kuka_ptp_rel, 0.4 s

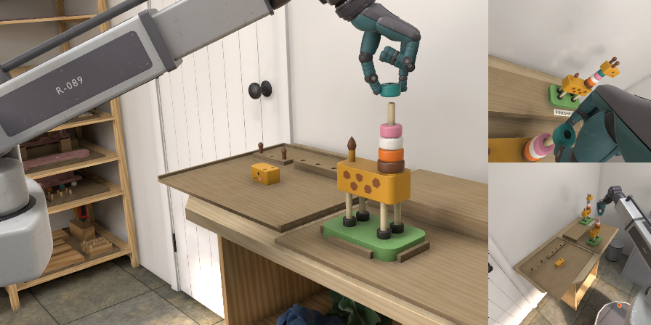R joints 24 112 144 2 -75 -4, 688 -258 297, 0 0 -100, 94 -34 0, 9, tips 15 25 122, 15 65 123, 7 33 70, -8 29 64, -17 31 56. Torso joints 623. Base. Camera 102 -1016 447, 37 89 -27, 91 -40 -6

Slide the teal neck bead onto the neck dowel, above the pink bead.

PTP_REL {A1 -0.18, A2 -0.07, A3 -0.5, A4 -0.13, A5 0.08, A6 0.17}
GRIP(0.0)
